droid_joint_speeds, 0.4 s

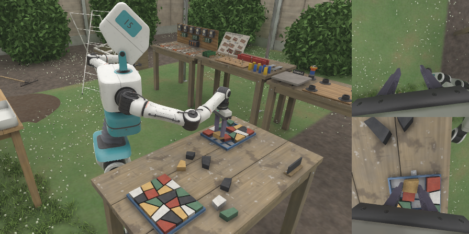R joints 75 31 -66 70 -108 101 27, 573 -235 75, 0 0 -100, -13 99 0, 50. L joints 81 115 -88 101 -88 83 15, 222 625 70, 0 0 -100, 49 -87 0, 68. Torso joints 369. Base. Camera -124 -1388 873, 30 83 -47, 94 -34 1

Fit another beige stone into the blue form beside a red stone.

[-0.02, -0.03, -0.02, -0.04, -0.02, -0.04, -0.01, 0.69, 0.00, 0.00, 0.00, 0.00, 0.00, 0.00, 0.00, 0.47, 0.000, 0.000, 0.000, 0.000]
